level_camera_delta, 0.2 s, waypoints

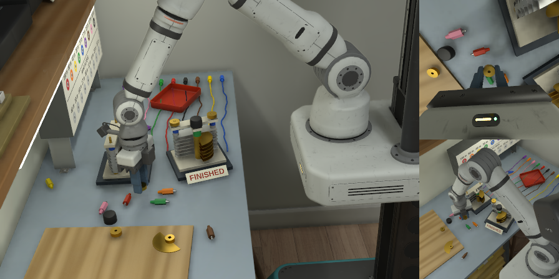R -231 876 1237, 0 100 1, 36 -1 93, 25. Base. Camera 924, -3 52 85, 100 6 0

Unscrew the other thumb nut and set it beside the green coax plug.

R501527498500500500476
